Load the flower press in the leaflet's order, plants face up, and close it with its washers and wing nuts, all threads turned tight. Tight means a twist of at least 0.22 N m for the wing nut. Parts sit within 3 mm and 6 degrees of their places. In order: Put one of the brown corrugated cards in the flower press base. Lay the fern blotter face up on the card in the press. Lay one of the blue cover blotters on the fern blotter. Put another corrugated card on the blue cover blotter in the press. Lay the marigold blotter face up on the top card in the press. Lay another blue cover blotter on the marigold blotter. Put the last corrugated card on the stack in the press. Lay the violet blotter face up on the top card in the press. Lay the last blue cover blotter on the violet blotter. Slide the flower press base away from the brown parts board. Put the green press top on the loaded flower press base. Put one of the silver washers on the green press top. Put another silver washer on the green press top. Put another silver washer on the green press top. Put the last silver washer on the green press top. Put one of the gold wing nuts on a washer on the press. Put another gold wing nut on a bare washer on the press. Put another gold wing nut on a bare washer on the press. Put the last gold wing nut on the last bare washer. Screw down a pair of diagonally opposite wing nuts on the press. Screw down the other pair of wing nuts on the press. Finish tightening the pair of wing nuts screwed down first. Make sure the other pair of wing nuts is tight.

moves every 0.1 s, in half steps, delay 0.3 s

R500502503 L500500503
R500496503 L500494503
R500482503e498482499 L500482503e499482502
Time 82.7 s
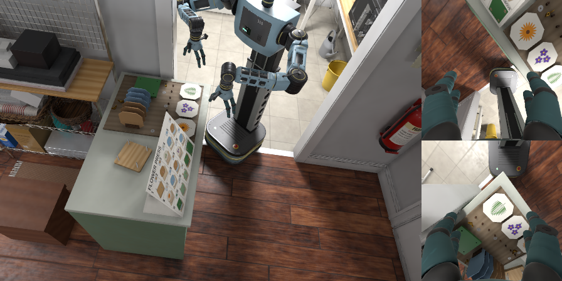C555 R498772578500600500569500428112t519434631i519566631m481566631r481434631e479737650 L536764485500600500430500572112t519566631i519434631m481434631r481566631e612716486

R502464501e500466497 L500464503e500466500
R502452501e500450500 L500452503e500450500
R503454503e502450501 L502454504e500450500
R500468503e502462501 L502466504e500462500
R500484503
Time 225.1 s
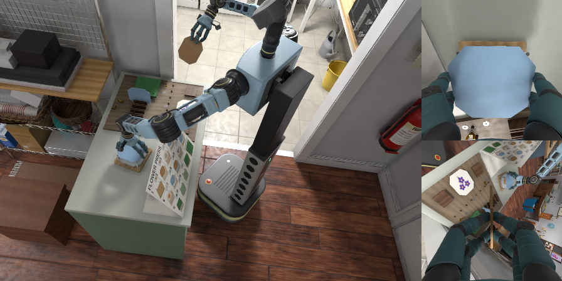C555 R498733567455571446454430446000t519493630i519507631m481507631r481492630e596716605 L425814443499600497405500533112t519572627i519427627m481427627r481573627e477714409

L503528501e490510519
L503532501
L502536499
L502538499t500496502i500505503m500508504r500496502
L504530498t500499501i500502501m500503502r500499501
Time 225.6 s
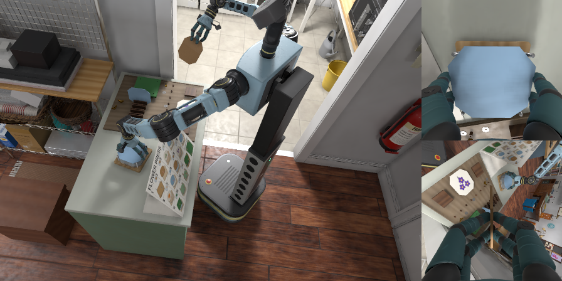C555 R498733567455571446454430446000t519493630i519507631m481507631r481492630e596716605 L425819443499600496405501533112t519572627i519427627m481427627r481573627e476716411

Ri500481489 Lt500501499i500499499m500499499r500501499
Lt500503498i500497498m500497498r500503498
L503500501t500505496i500495496m500495496r500505496
Li500496497m500496497r500503497
L503494501t500503498i500497498r500503499
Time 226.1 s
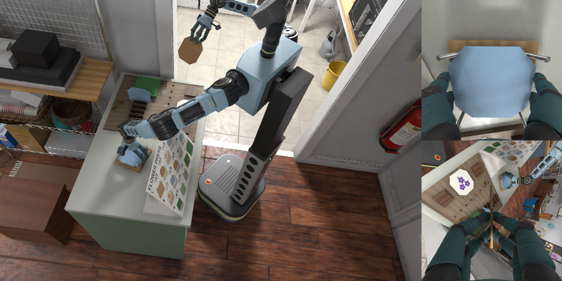C555 R498733567455571446454430446000t519492630i519507631m481507631r481492630e596716605 L425825443499600496405501533112t519574627i519426626m481426626r481574626e475719414

L503480501t500502499i500498499m500498499r500502499
L503460501
L504432503
L504410507502502499500
L505394527503504496500
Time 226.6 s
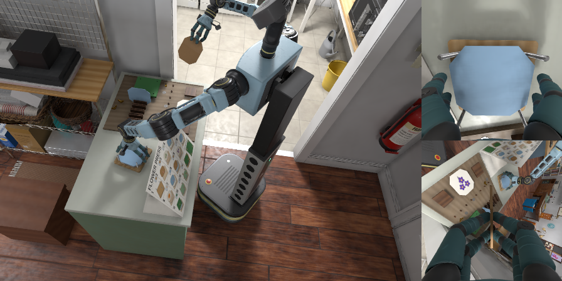C555 R498733567455571446454430446000t519492630i519507631m481507631r481492630e596716605 L425823443499600496406500533112t519579623i519421623m481421623r481579623e475718414

L506390549508506494500
L510390583512508489500
L511394610518510486500
L518394628520510482500
L526396638523512483500
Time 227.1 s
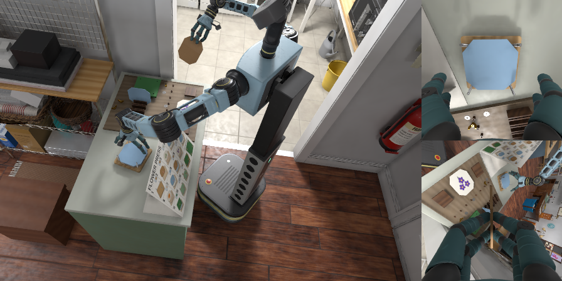C555 R498733567455571446454429446000t519492630i519507631m481507631r481492630e596716605 L426806448500600499406501535112t519580623i519421623m481421623r481580623e477712408

L537394637523512483500
L549394635523512483500
L559394632525512482500e479490534
L565394631526512484500e477484537
L567394630526512484500e477486542
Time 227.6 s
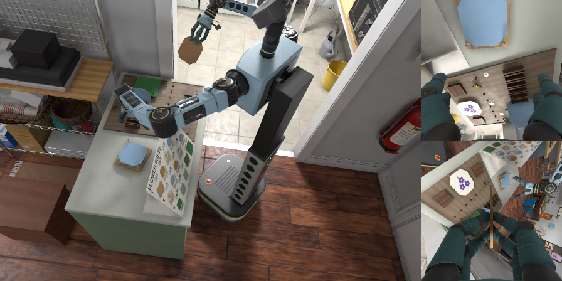C555 R498733567455571446454430446000t519492630i519507631m481507631r481492630e596716605 L429787470510599510409504541112t519580623i519421623m481421623r481580623e475710411

L569394629526512484500
L570396628526514484500
L571398625526512484500
L574406622526512484500
L580418616524510485500
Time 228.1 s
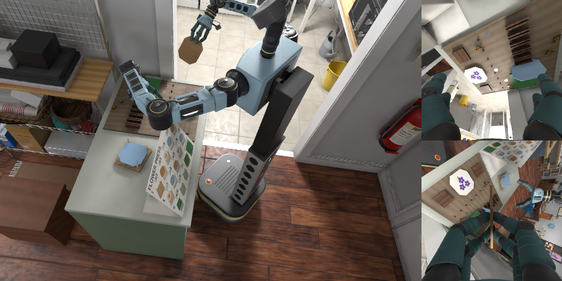C555 R498733567455571446454430446000t519492630i519507631m481507631r481492630e596716605 L441767496521595525413506549112t519580623i519421623m481421623r481580623e471708418

L585430609525510487500
L591440603525510487500
L595448599523510488500
L596452596524508490500e489500551
L596454596524508490500e490494553
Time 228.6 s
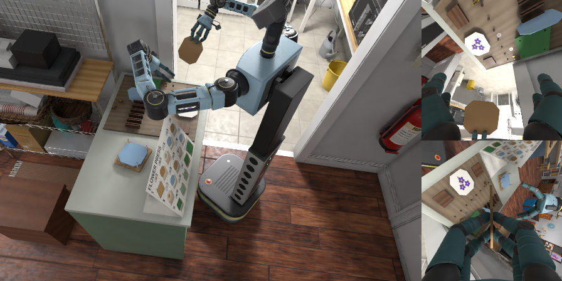C555 R498733567455571446454430446000t519492630i519507631m481507631r481492630e596716605 L455749520532587537418506556112t519580623i519421623m481421623r481580623e466707429

L595456594524508490500e492500557
L591458590522508491500e493502563
L584460582520506491500e495506559
L569468565516504492500e497500549
L549478546512502493500e499504537
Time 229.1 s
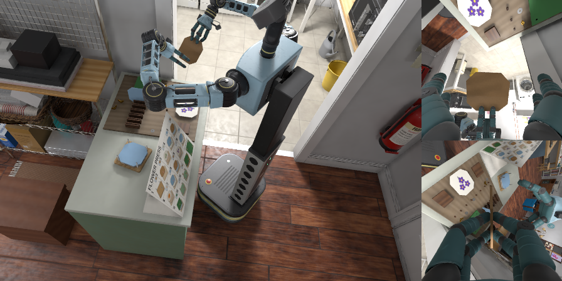C555 R498733567455571446454430446000t519492630i519507631m481507631r481492630e596716605 L475739542541577548422502562112t519580623i519421623m481421623r481580623e464706439

L529486525e500502521
hold
hold
hold
Rt500510495i500482490m500480488r500521488
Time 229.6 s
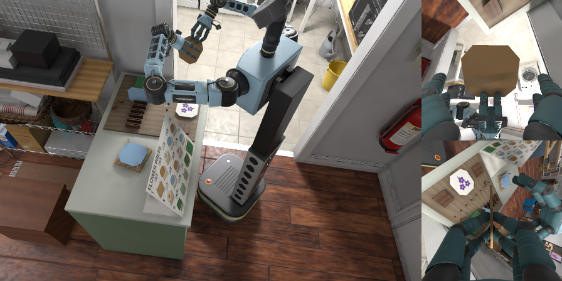C555 R498733567455571446454429446000t519492630i519507631m481507631r481492630e596715605 L486733553545571553424500565112t519580623i519421623m481421623r481580623e464706447

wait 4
L503500496
hold
hold
hold
L505506502
L511516508502500499500
L519530515504500498500
L526540523503500496500
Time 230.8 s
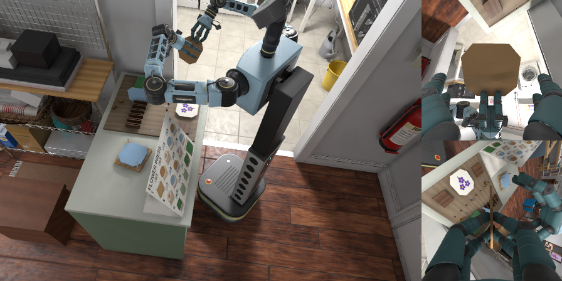C555 R498733567455571446454429446000t519492630i519507631m481507631r481493630e596716605 L486733553546571554424500564112t519580623i519421623m481421623r481580623e464707447

L529546525
L528544528
L524534524502500499500
L518526517
L512514510
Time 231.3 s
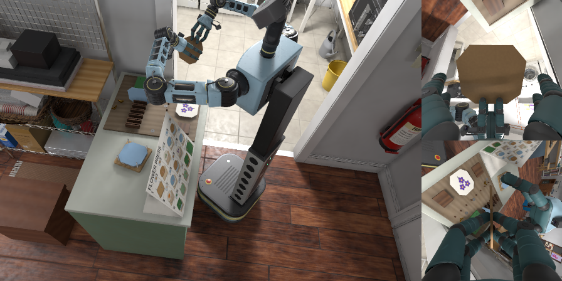C555 R498733567455571446454429446000t519492630i519507631m481507631r481493630e596716605 L489739556547570555424501565112t519580623i519421623m481421623r481580623e464709450

hold
L504502500
hold
hold
Lt500493504i500506504m500507504r500494504
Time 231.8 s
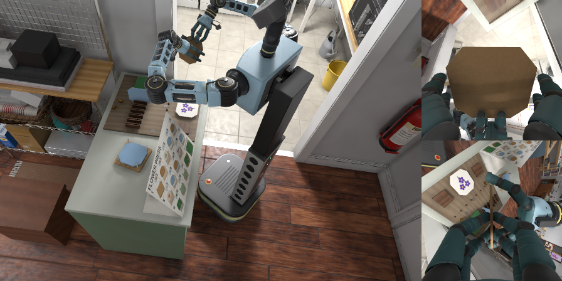C555 R498733567455571446454429446000t519492630i519507631m481507631r481493630e596716605 L492744560547569555424501565112t519580623i519421623m481421623r481580623e464712453

Lt500496502i500502501m500503501r500498501
Lt500495503i500507504m500508504r500493504
Lt500496503i500505503m500504503
Lt500499501i500504503m500499500r500496503
Li500501501m500499500r500499501
Lt500497501i500507503m500506503r500495503
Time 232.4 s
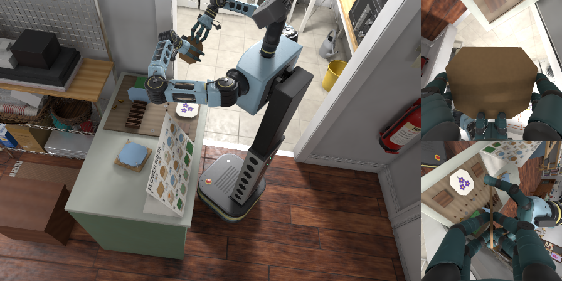C555 R498733567455571446454429446000t519492630i519507631m481507631r481493630e596716605 L493744560547569555424501565112t519575625i519424625m481424625r481577625e464712453

Lt500496501i500508503m500508503r500494502
Lt500494503i500510504m500509504r500491504
hold
Lm500507503
hold
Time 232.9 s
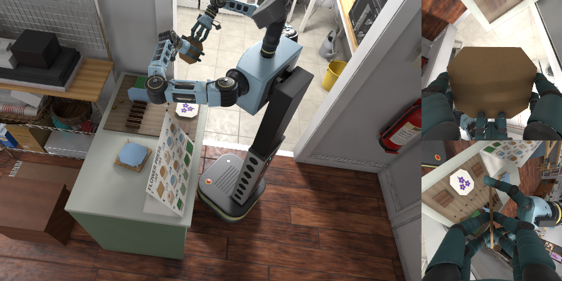C555 R498733567455571446454430446000t519492630i519507631m481507631r481493630e596716605 L493744560547569555424501565112t519574626i519427627m481426626r481574626e464712453

hold
hold
Rt500505498i500491496m500489495r500511495
Rt500501500i500501500m500499500r500499500
Rt500498500i500502500m500502500r500498500
Rt500496500i500504500m500504500r500496500
Rt500493500i500507500m500507500r500494500
Rt500493500m500507500r500494500
Rt500496500
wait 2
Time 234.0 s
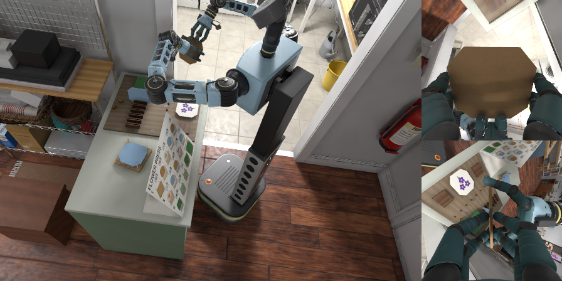C555 R498733567455571446454429446005t519489630i519510631m481510631r481489631e596716605 L493744560547569555424501565112t519573627i519427627m481426626r481573627e464712453

hold
R506492503t500500501
R514480513
R529472525504496500500
R547472536510490497500 L500500496
R570494547524480494500 L492504486498500501500
R595528551542464489500 L478512471495498503500
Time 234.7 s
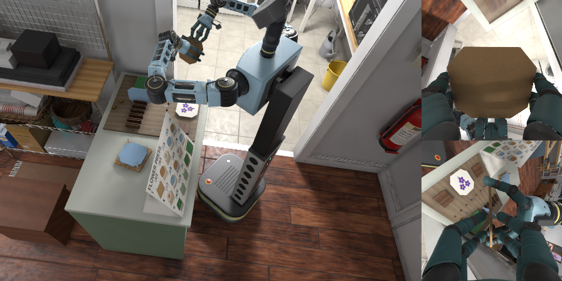C555 R499732568455571446454429446016t519484631i519516631m481516631r481484631e597715606 L493744560547569555424501565112t519573627i519427627m481426626r481573627e464712453

R612558554556452486500 L455524449489496506500
R624580554566444483500 L434536426486494508500
R627586555571440480500 L414544407480492509500m500508504r500493503
R627586559570438479500 L403550395478492509500
R619570566565438477500 L398552389476492510500
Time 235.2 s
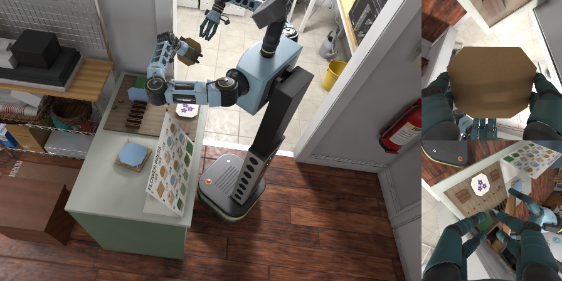C555 R511732576463579452460440431016t519484631i519516631m481516631r481484631e605712607 L491745558546570554423501564112t519573627i519427627m481426626r481573627e464712450

R606552575558442474500 L397554387476492510500
R584532573546452476500 L397556387476492510500
R558516558532464479500 L397558387475492513500
R536508538519478485500 L401560385475492513500
L407566384475490513500e511494458
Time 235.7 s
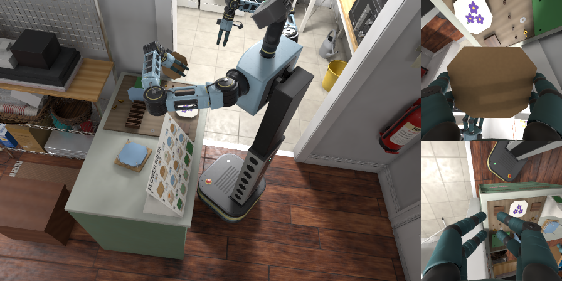C555 R535748588487598483489481402016t519484631i519516631m481516631r481484631e617710607 L473755539539579547420504560112t519573627i519427627m481426627r481573627e465711437

L417572381475490513500
R505500502504498498500 L427578380478490514500
L433584379478488514500
L439588376478488514500
L440590378476490515500
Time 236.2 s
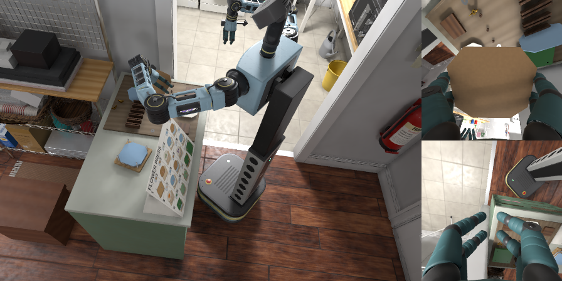C555 R544751598500600499508499400016t519484631i519516631m481516631r481484631e620709606 L451769515529589535416507553112t519573627i519427627m481426627r481573627e468711426

L441590377476490515500
L442588379478490514500
L444588378478490514500
L450582377478490514500
L460574378481490515500
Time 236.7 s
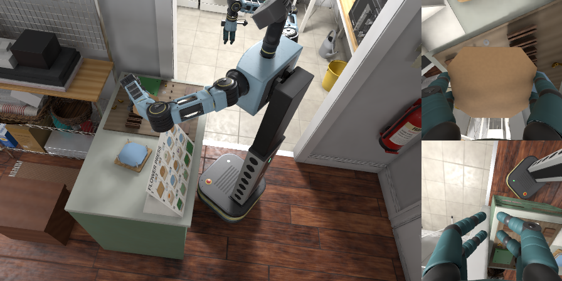C555 R545751598500600500508500400016t519484631i519516631m481516631r481484631e620709606 L439784493520595524412507547112t519573627i519427627m481426627r481573627e471712418

L471566377481490515500
L480558377483490516500
L487550382482490514500
R502498499 L491544389484492513500
L495536405486492512500
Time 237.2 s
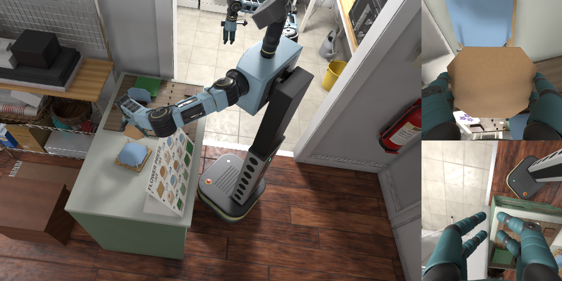C555 R544751598500600500508500400016t519484631i519516631m481516631r481484631e620709606 L429801469511599512408505539112t519573627i519427627m481426627r481573627e474714414

L496528429
L498516454494496506500
L500508475
hold
hold
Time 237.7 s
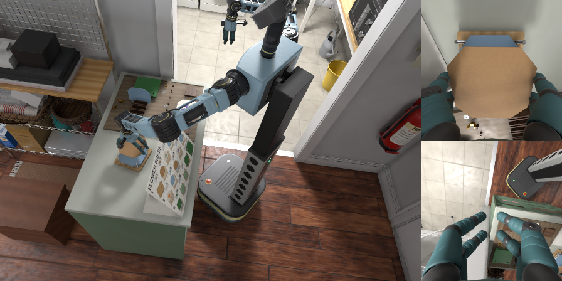C555 R544751598500600500508500400016t519484631i519516631m481516631r481484631e620709606 L426811446501600502406500533112t519573627i519427627m481426627r481573627e477713408

hold
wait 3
R504500500 L504498503
hold
hold
hold
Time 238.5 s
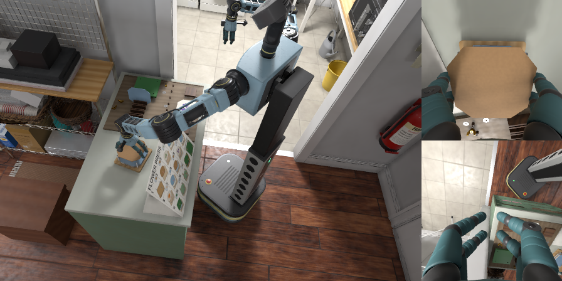C555 R544751598500600500508500400016t519484631i519516631m481516631r481484631e619709606 L425813443500600500405500532112t519573627i519427627m481426627r481573627e478713408

R503500501
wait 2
L500502500
L499506498
L501512497498502501500
L501514497497502499500
L502514499
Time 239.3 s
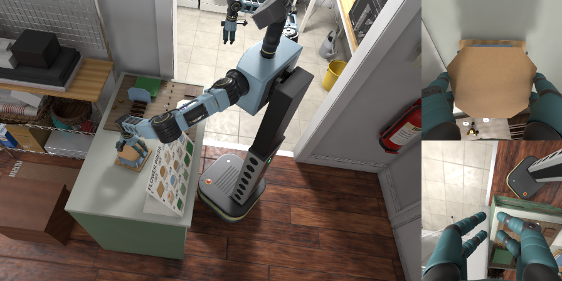C555 R544751598500600500508500400016t519484631i519516631m481516631r481484631e620709606 L425813443500600500405500532112t519573627i519427627m481426627r481573627e478713408

L502512499
L502516499500500500500
L502520499
L503530501i500509504r500494502
L502536499t500497501i500507503m500506503r500496502e489514522
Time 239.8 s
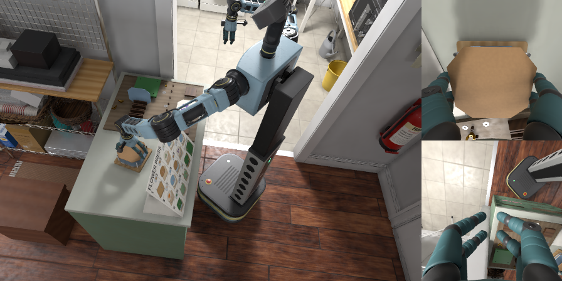C555 R544751598500600500508500400016t519484631i519516631m481516631r481484631e620709606 L425815443501600499406501533112t519573627i519427627m481426627r481573627e477715410

L503536501t500499501i500502501m500502501r500499501
L502532499t500501499i500499499m500499499r500501499
L502520499t500503498i500496497m500497497r500503498
Lt500504496i500495496m500495496r500504496
Lt500504497r500504497
